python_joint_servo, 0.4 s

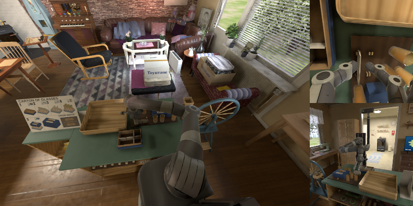R joints 42 108 94 116 107 -124 -58, 582 125 106, 18 -3 -98, 97 -17 18, 15, tips 0 -20 175, 30 125 156, 0 18 178, -30 125 157. Torso joints 866. Base. Camera 32 133 915, 63 -20 -75, -29 -96 0
arm.servo_j([0.741, 1.889, 1.643, 2.019, 1.867, -2.159, -1.015])
arm.gripper.move(0.015)
arm.move_thumb(0.000, -0.020, 0.175)
arm.move_index(0.030, 0.125, 0.156)
arm.move_middle(0.000, 0.018, 0.178)
arm.move_ring(-0.030, 0.125, 0.157)
torso.move(0.866)
base.move(0.000, 0.000, 0.000)

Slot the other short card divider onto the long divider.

arm.servo_j([0.744, 1.887, 1.626, 2.012, 1.842, -2.127, -1.040])
arm.move_index(0.030, 0.126, 0.156)
arm.move_ring(-0.030, 0.124, 0.157)
